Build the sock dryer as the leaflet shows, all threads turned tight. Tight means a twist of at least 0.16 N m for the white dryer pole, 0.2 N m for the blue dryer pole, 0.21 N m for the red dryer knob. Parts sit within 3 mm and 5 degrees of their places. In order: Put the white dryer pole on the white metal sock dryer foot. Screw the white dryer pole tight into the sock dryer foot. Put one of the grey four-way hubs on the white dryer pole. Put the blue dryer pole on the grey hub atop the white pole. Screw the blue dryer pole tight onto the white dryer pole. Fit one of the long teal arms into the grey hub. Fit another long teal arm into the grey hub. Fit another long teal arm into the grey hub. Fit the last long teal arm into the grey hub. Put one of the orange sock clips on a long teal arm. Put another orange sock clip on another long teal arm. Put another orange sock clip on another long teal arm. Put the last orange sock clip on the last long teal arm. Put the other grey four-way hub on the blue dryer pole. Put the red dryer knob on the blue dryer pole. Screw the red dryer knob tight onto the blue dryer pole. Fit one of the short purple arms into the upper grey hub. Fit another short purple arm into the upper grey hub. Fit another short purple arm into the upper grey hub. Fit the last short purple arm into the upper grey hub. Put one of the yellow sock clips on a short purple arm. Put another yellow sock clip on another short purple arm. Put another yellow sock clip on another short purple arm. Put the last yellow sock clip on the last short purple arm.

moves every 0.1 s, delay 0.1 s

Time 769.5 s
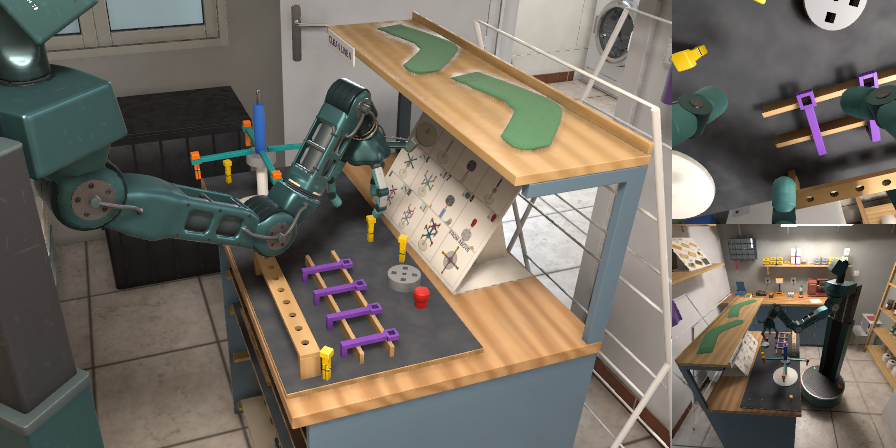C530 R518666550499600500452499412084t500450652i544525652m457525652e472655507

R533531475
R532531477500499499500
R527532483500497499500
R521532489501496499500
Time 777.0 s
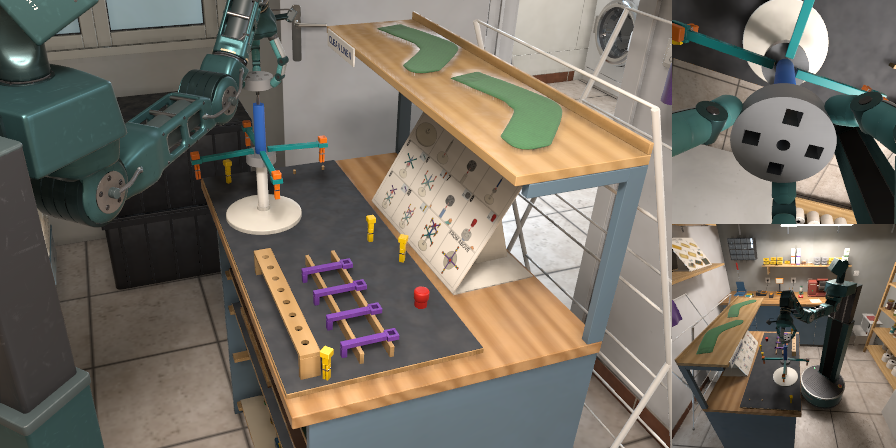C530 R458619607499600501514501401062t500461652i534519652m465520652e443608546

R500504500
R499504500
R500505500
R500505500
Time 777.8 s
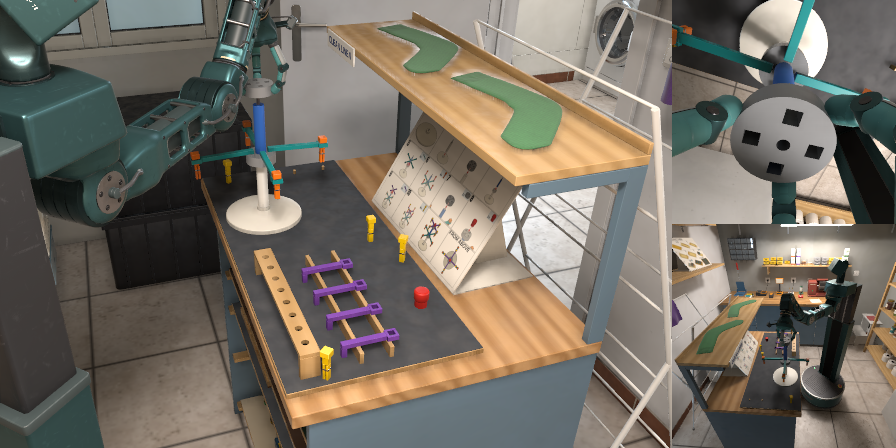C530 R458623607500600500514500401062t500461652i534519652m465520652e443611546

R500505500
R500506500
R500508500
R500510500
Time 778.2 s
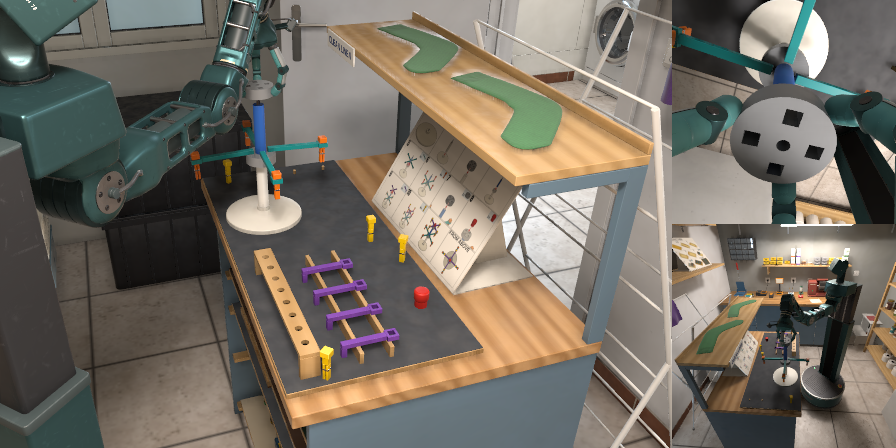C530 R458624607500600501514501401062t500461652i534519652m466520652e443613546

R501500501
R501498502
hold
hold
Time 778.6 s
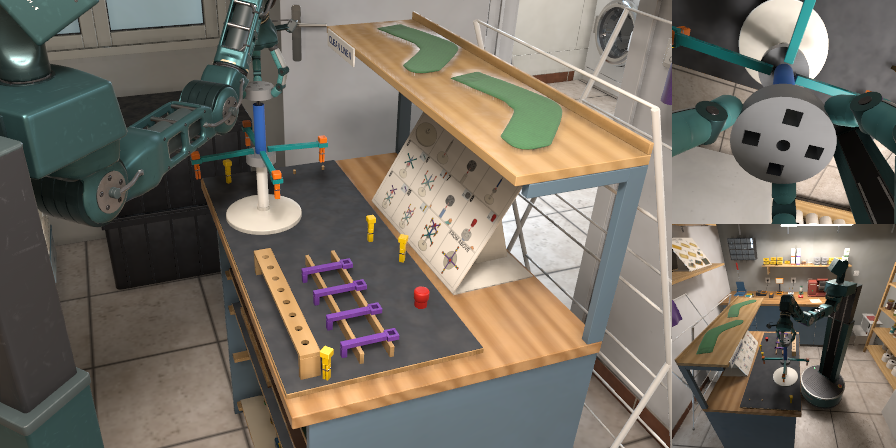C530 R458624607500600499514499401062t500461652i534519652m465520652e443612546

hold
hold
hold
R500501499
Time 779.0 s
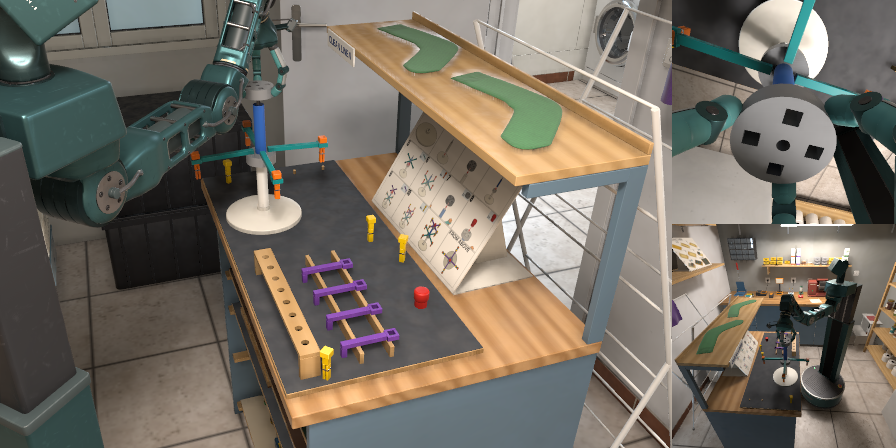C530 R458624607500600500514500401062t500461652i534519652m465520652e443612546

R500503499501500501500
R500505499
R500505500
R500505500
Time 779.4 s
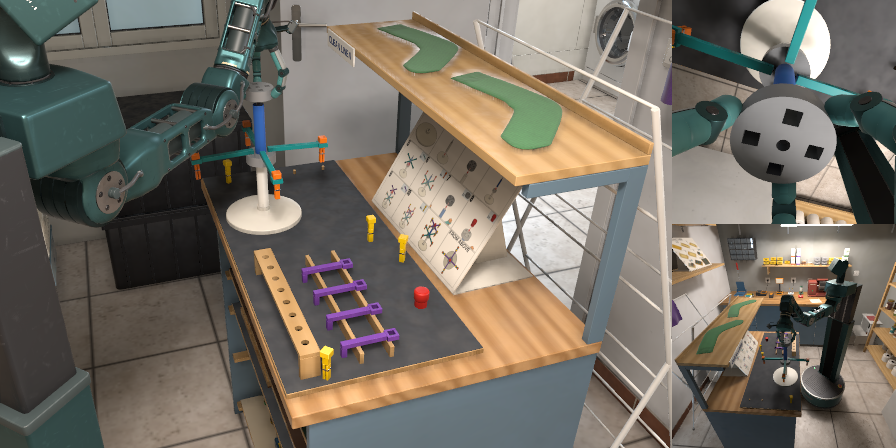C530 R458625607499600501514501401062t500461652i534519652m465520652e443614546

R500504500
R500504499
R500505499
R500505500
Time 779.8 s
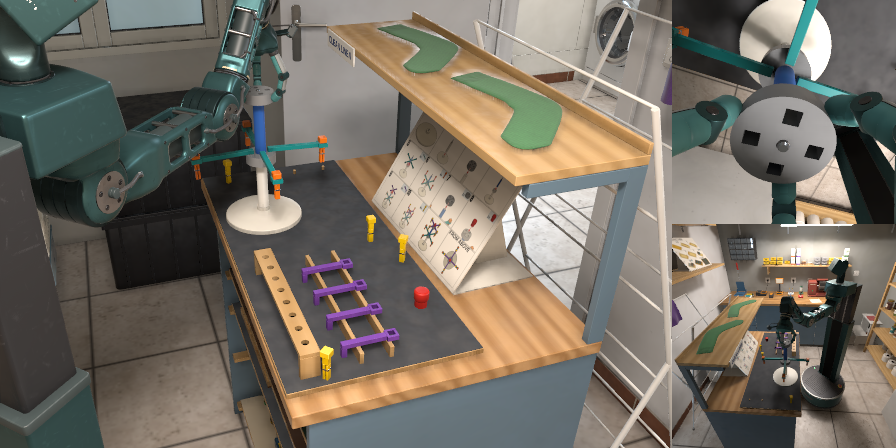C530 R458627607499600501514501401062t500461652i534519652m465520652e443616546

R500505500
R500504500
hold
hold
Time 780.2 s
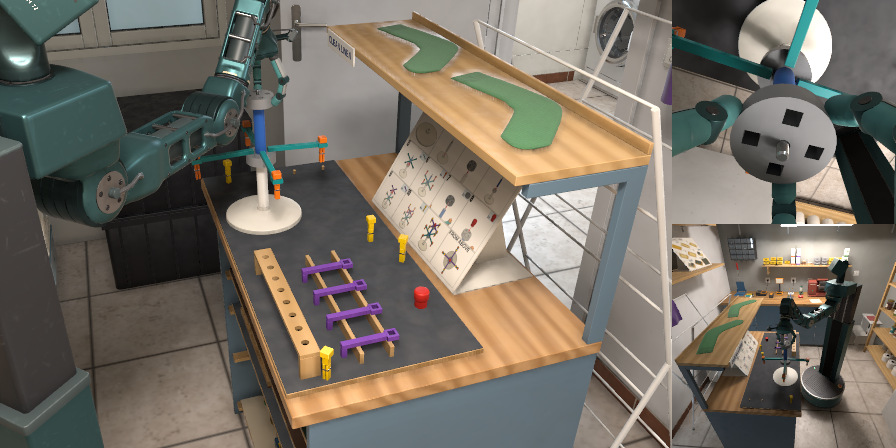C530 R458629607499600501514501401062t500461652i534519652m465520652e443618546

Rt500505499i493496498m507496498
Rt500501500i499500500m501500500
Rt500499500i501500500m499500500
Rt500498500i501501500m499501500
Rt500498500i502501500m498501500
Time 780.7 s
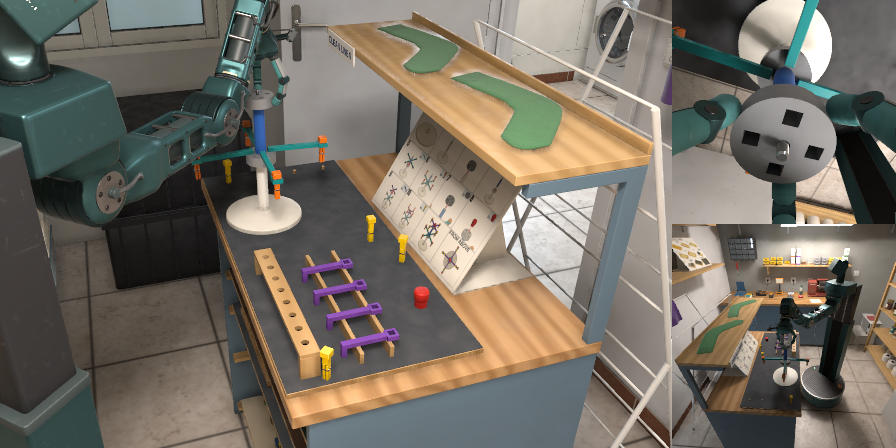C530 R458629607499600501514501401066t500459652i535520652m464521652e443618546

Rt500497500i502501500m498501500
Rt500496500i505503500m496502500
Ri504502500
Rm498501500
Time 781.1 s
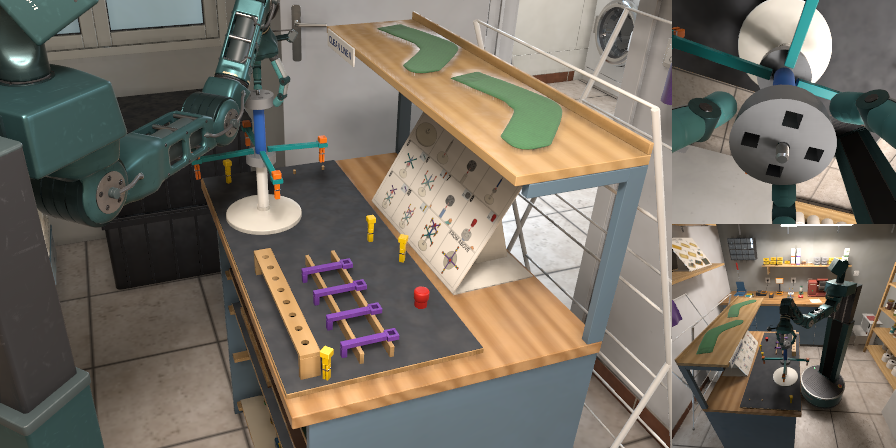C530 R458629607499600501514501401072t500456652i538522652m461522652e443618546

Rt500499500
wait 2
R500486500
R502473499
R513470492500502500500t500504500i495497500m505497500
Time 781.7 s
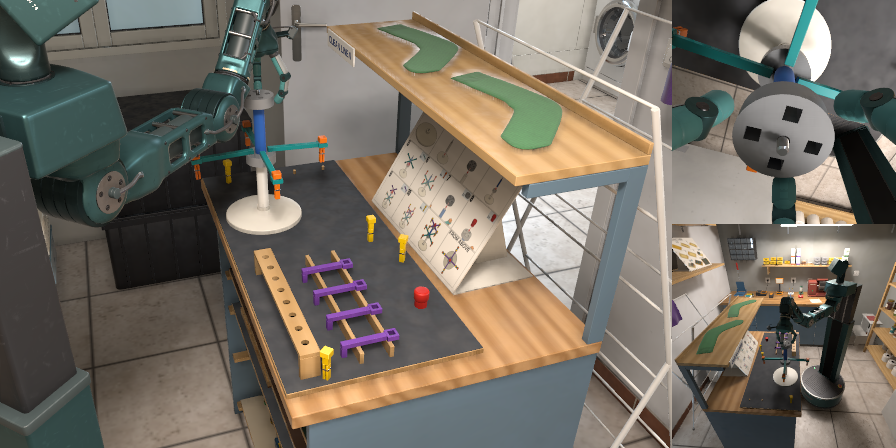C530 R458626607499600501514501401075t500454652i540523652m460523652e443616546

R527479484500503499500t500502500i498499500m502499500
R537495479t500502500i497498500m503498500
R541512476500501500500t500506499i492496498m508495498
R539525475t500501500i498499500m502499500
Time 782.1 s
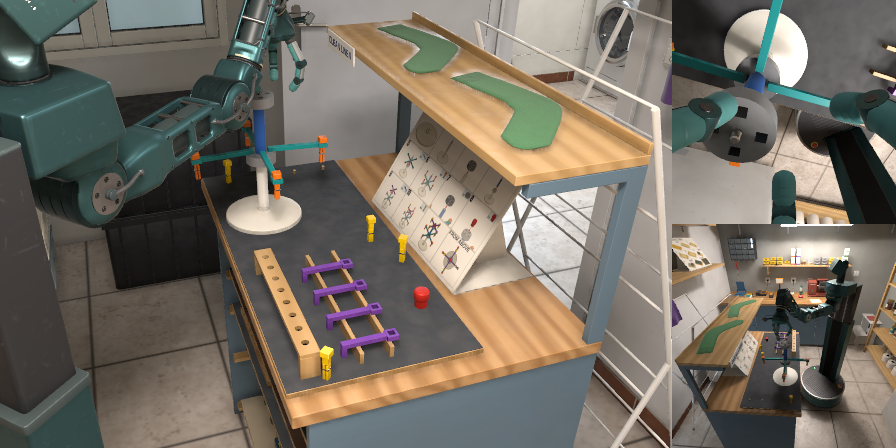C530 R472621599500600501511501401066t500458652i535520652m464521652e452611542

R535530475499498500500t500505499i494497499m506496499
R530533474499497500500t500500501i502501501m498501501
R528535473499497500500t500501501i501501501m499501501
R528536473
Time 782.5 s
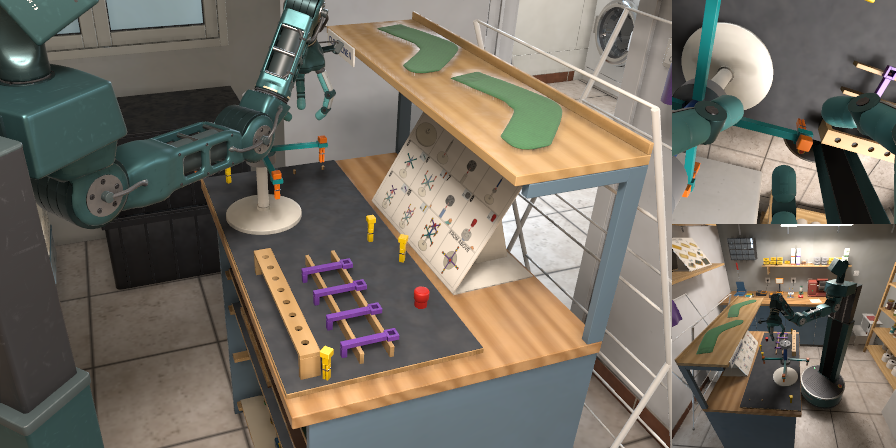C530 R484633590500600500514500401060t500461652i533519652m467519652e459621536

R527536472500498500500m501500500
R527535471499499500500t500501500i499500500
R527534470499501500500t500502500i498499500
R528531470500503500500t500504499i495497499m505497499
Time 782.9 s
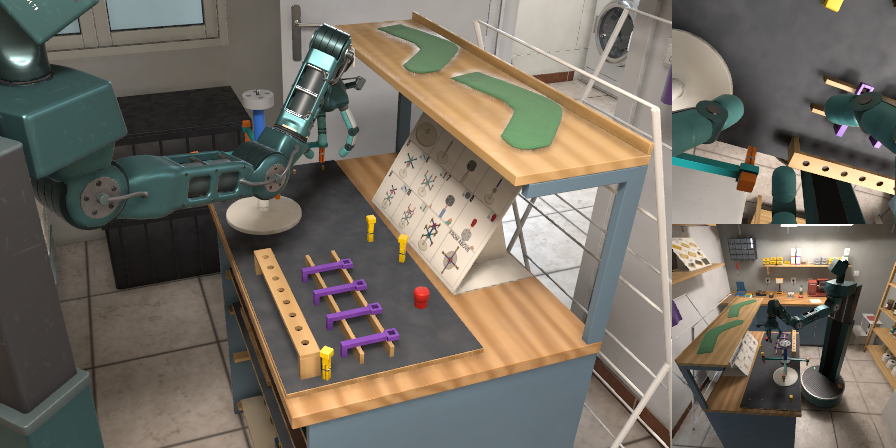C530 R498650576500600499515499401060t500461653i534519653m467519652e467638525

R530529469500505500500t500503500i498499500m502499500
R531526468500506500500t500503499i497498499m503498499
R532525466500507500500t500506498i493496498m507496498
R532523466500509500500t500501500i498499500m502499500
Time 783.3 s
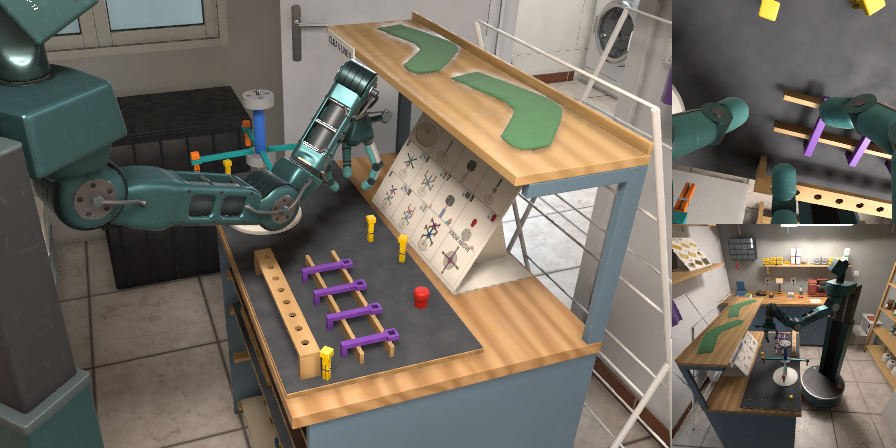C530 R511661563500600500507500400050t500466652i529517651m471517651e472646514

R532522465500510500500t500504499i496497499m504497499
R531521464500510500500t500498501i501501501m499501501
R531521463500510500500i502501501m498501501
R529521462500510500500t500499501
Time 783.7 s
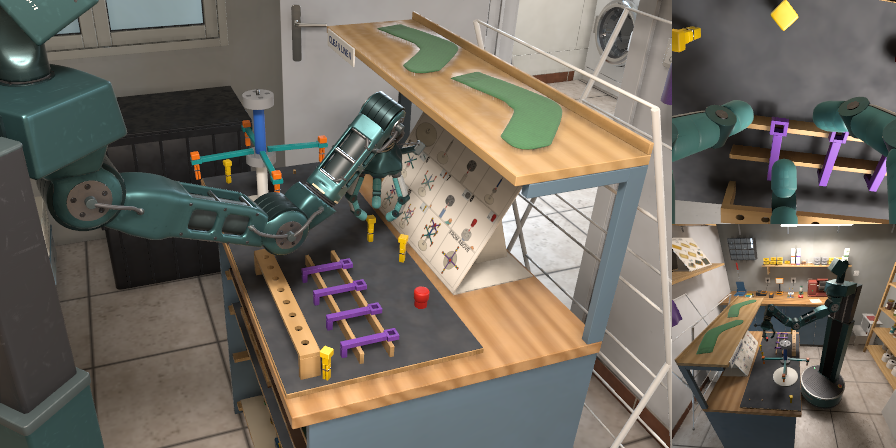C530 R525670547499600500492500400048t500467652i528516652m473516652e477651504

R528522461500510500500
R527521461500510499500
R526522461499510499500
R523522464499509499500
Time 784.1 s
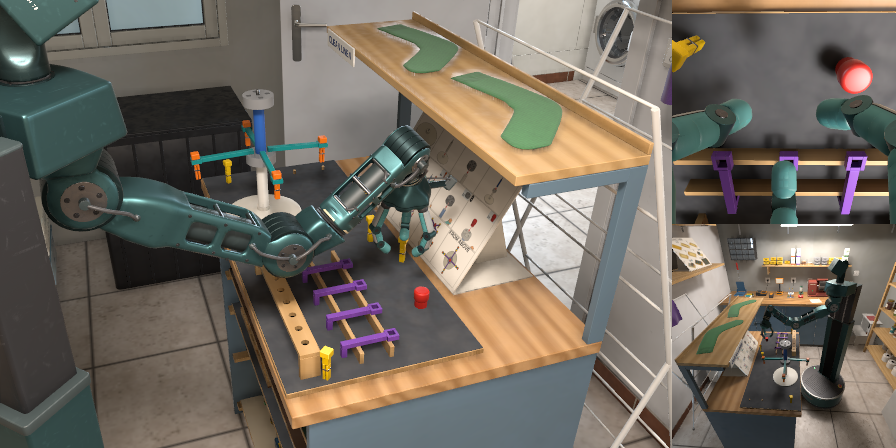C530 R536680531499600500477500403050t500467652i529517652m471517652e479655493

R519521469500508500500
R513520478500506500500
R508519487
R503512495500501499500
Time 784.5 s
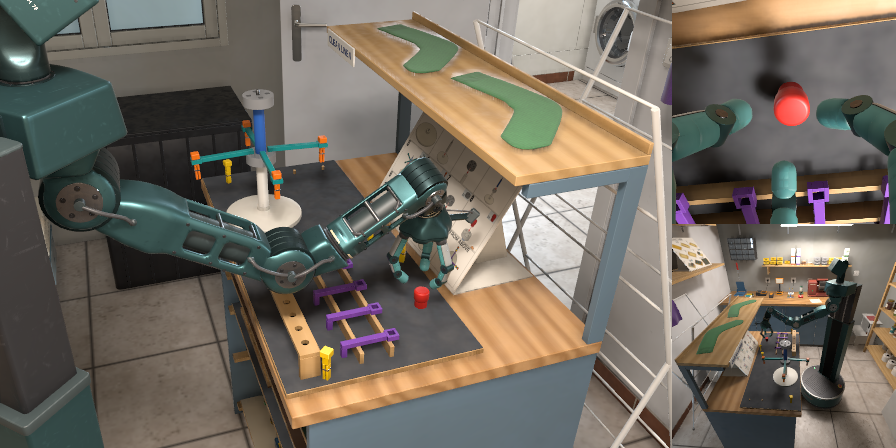C530 R542687521499600500469500405050t500467652i529517652m471517652e480657488

R501504499
R500500500
hold
R500501500t500502500i498499500m502499500
R500507500
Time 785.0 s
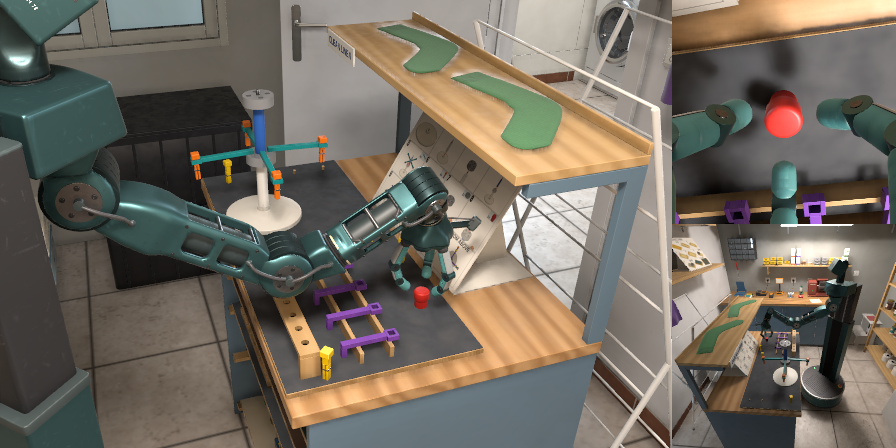C530 R543690520500600500469500405050t500467652i529517652m471517652e479658487

R500514500t500505499i493496498m507496498
R500515500t500502500i498499500m502499500
R500511500t500503499i497498499m503498499
R499506500t500500501i501500501m499501501
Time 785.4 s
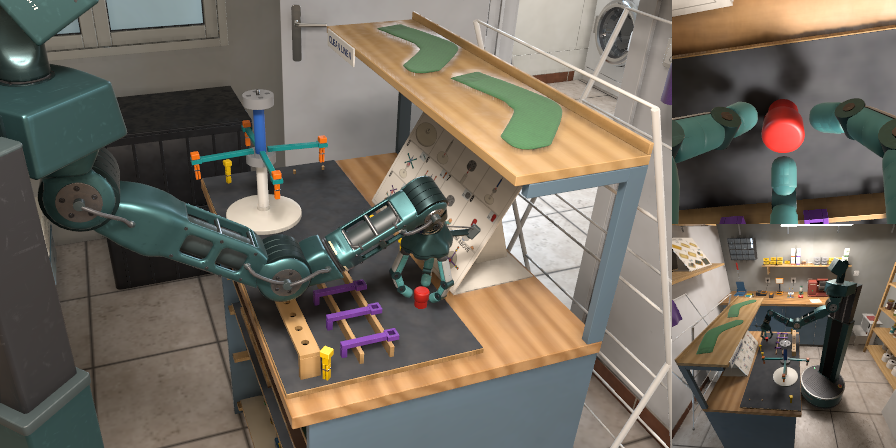C530 R543695520500600500469500405041t500471652i525514652m476514652e478660486

R500503501t500502500i497498500m503498500
R500501501t500505499i493496498m507496498
Rt500499500i501501500m499501500
Rt500501501i500500501m500500501
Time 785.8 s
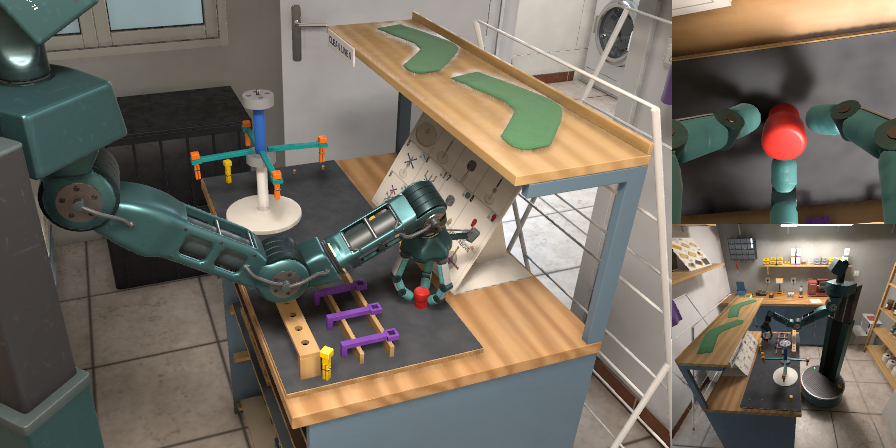C530 R543696521500600500469500405032t500474651i521512651m479512651e478661486

Rt500503501i499499502m501499502
Rm502499501
Rt500505500i496498500m504498500
Rt500505500i495497500m505497500
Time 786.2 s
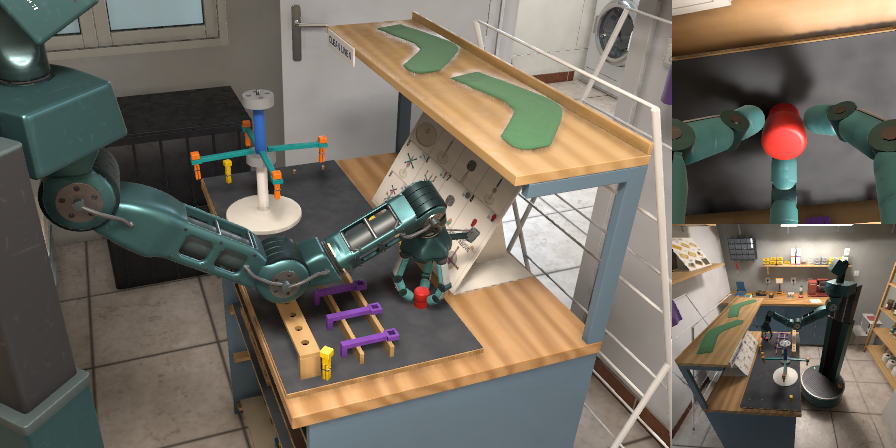C530 R543696521500600500469500405030t500477652i520512653m480512653e478661486

Rt500505500i495497500
Rt500501499i499499499m501499499
Rt500504498i495497497m505497497
R500501500t500507497i491495495m509495495
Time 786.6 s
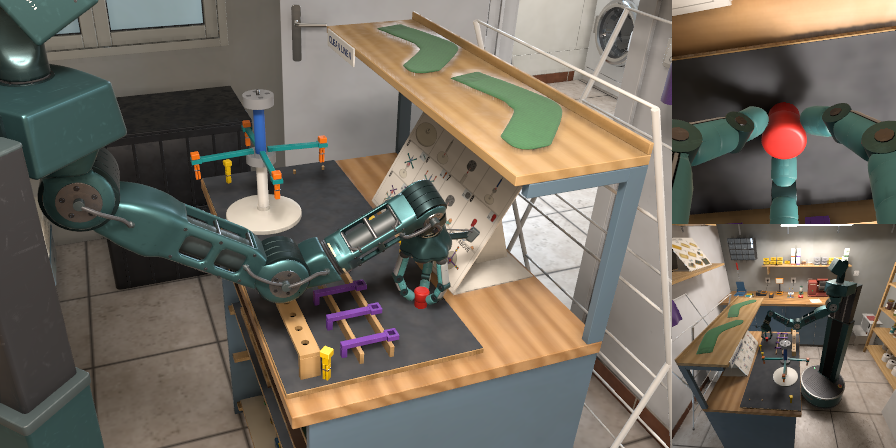C530 R543696521500600500469500405027t500479653i519511653m481511653e478660486

Rt500509496i489493494m511493494
Rm511494495
hold
hold
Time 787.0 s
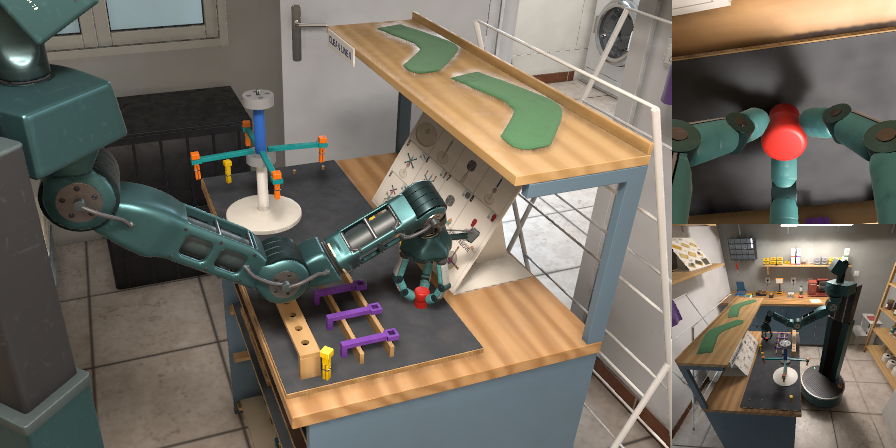C530 R543696521500600500469500405024t500480652i518510652m482510652e478661486

R498487503500499500500i490494495
R495475507500496500500
R489474519499491500500
R482482529499485501500
